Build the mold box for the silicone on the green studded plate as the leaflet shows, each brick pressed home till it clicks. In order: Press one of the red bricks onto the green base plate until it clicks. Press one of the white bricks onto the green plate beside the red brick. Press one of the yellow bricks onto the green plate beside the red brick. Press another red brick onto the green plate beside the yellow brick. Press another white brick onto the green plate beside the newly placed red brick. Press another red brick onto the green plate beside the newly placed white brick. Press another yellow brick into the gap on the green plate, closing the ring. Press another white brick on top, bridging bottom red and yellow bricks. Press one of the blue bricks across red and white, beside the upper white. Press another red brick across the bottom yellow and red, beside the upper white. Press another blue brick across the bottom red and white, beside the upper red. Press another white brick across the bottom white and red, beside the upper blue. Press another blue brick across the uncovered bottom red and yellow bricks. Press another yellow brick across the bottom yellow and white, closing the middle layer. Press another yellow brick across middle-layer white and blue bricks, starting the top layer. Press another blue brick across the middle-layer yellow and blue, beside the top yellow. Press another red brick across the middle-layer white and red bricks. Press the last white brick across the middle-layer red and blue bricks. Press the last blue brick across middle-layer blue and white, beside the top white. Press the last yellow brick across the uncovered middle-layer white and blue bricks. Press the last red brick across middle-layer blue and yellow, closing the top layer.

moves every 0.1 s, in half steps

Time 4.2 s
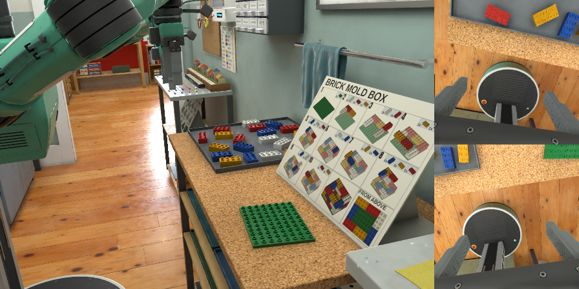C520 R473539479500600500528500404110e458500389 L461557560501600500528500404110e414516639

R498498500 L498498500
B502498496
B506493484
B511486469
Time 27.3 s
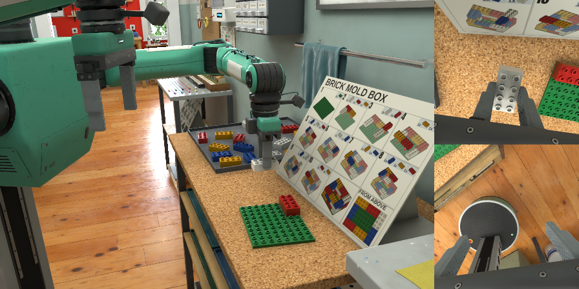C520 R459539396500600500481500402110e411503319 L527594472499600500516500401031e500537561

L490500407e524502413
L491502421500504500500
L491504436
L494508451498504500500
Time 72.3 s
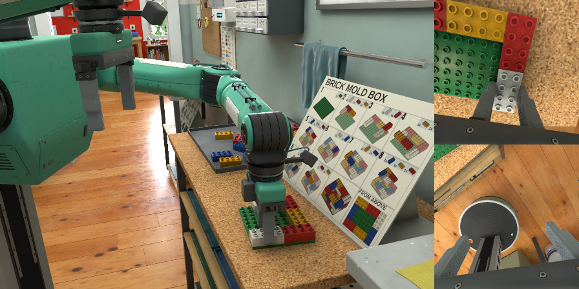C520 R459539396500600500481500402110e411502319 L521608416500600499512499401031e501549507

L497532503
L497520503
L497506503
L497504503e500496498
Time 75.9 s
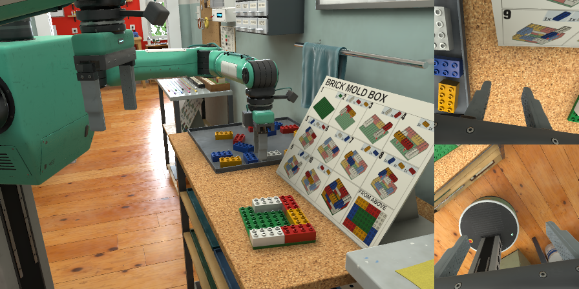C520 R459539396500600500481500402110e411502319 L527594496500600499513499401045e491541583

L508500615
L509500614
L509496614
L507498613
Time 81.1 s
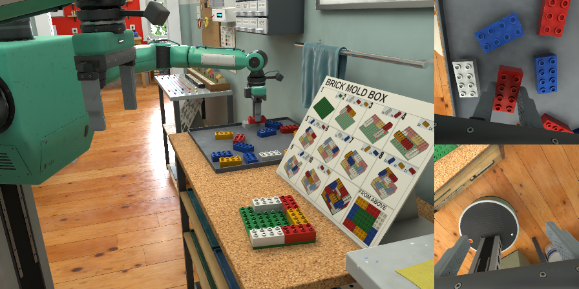C520 R459539396500600500481500402110e411502319 L535600600500600500512500401031e445539623

L491468436500518500500
L490478415500524500500e523494491
L487486402500526500500e528496486
L484492391500528500500e535496484
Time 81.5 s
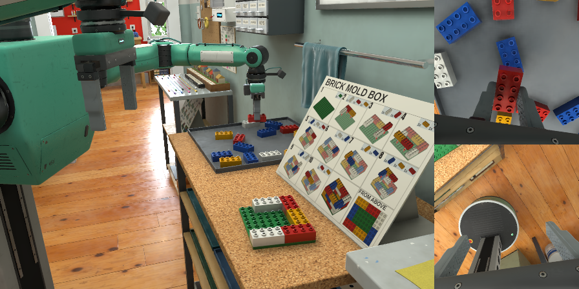C520 R459539396500600500481500402110e411502319 L533594583500600500497500400031e448538621

L483496385500528500500
L484496383498528500500
L484498383498528500500
L484498383500528502500
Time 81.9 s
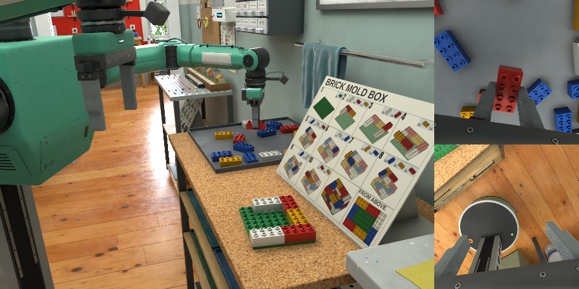C520 R459539396500600500481500402110e411502319 L531594561500600500479500402031e457539616

L484498383500526502500
L485498385500526500500
L483498385498528500500e562502450
L483498385498528500500e566496440
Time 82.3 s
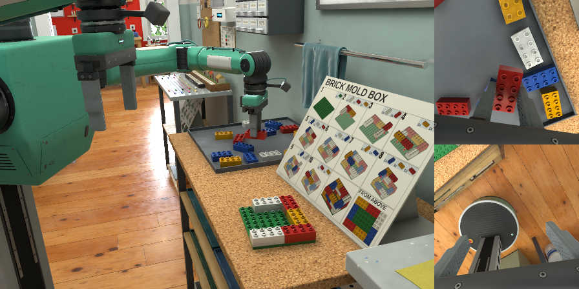C520 R459539396500600500481500402110e411502319 L528594534500600500457500410031e470540607

L485498385500528500500
L483498385500528500500
L483498385498528500500
L485498385498526500500
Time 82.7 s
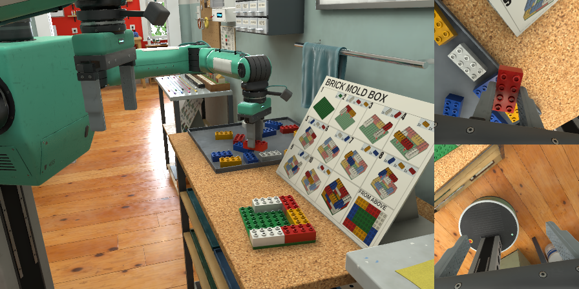C520 R459539396500600500481500402110e411502319 L525594512500600501442500419031e484541593

L485498385500526500500
L485498385500528500500e556496407
L485498385498528500500
L485498385498528500500
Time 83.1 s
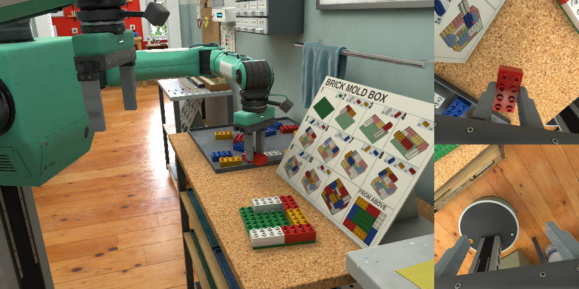C520 R459539396500600500481500402110e411503319 L522594485500600501425500434031e496541574

L483498385498526500500
L485498385498528500500
L485498385499528498500e528500389
L485498387500528498500e521496392
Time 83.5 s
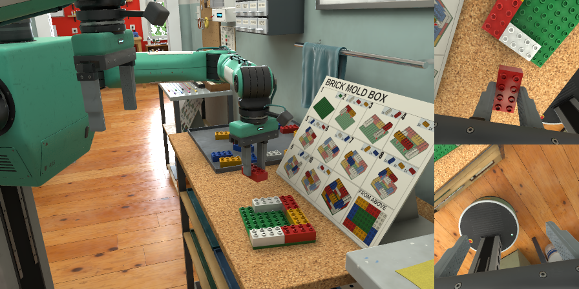C520 R459539396500600500481500402110e411502319 L519594460500600500413500450031e503542551

L484498389500526500500e514496394
L486500400498526500500
L489502411498528500500
L491504428498528500500
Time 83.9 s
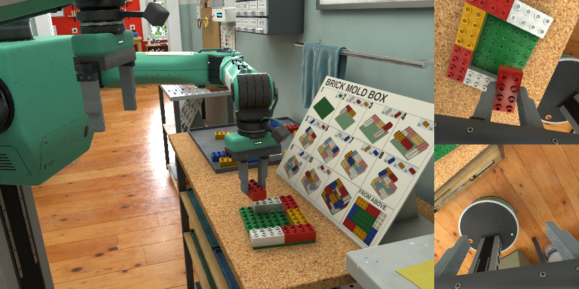C520 R459539396500600500481500402110e411502319 L517594440500600501406500466031e505541530

L491508444498526500500
L493508461499522498500
L494510474499518498500
L496510484500514500500
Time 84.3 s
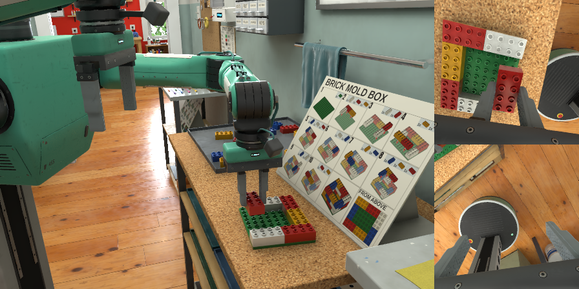C520 R459539396500600500481500402110e411502319 L516596429500600500401500483031e504542521

L498512491500508500500
L499510498500504500500
L500510502
L499508504
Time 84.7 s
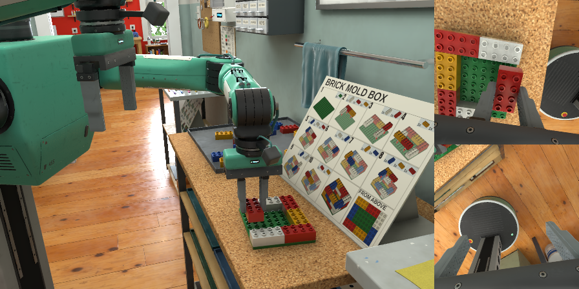C520 R459539396500600500481500402110e411502319 L515599427500600500401500489031e504544519

L499506504
L500504502
L498502501
L498500501
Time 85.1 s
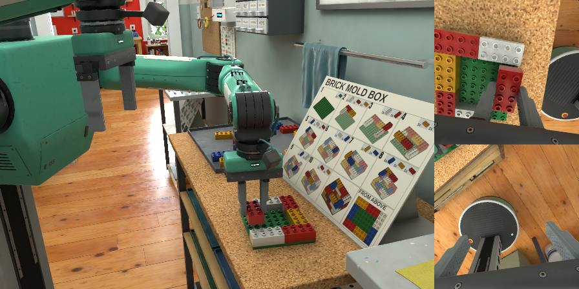C520 R459539396500600500481500402110e411502319 L516600427500600500401500489031e504545519

hold
hold
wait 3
L499498506
hold
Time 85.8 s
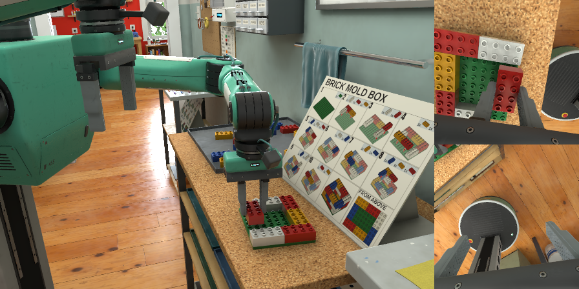C520 R459539396500600500481500402110e411502319 L516600427500600500401500489031e504545519

hold
hold
L500510502
L500520502e499506496
L500524502
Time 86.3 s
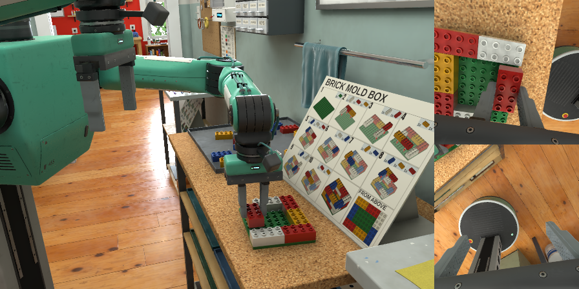C520 R459539396500600500481500402110e411502319 L516603427500600500401500489031e504546520

L500520500
L498518500
L498514501
L498516501
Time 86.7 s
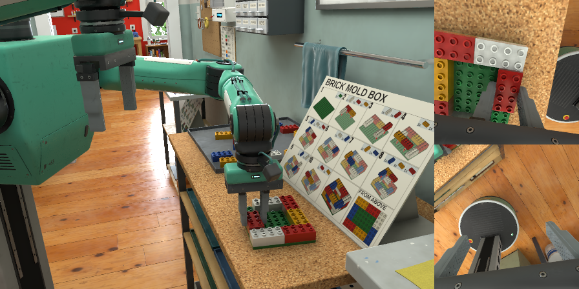C520 R459539396500600500481500402110e411502319 L516607427500600500401500489031e504547519

L500522502
L499530504
L499538504500500500500
L499536504
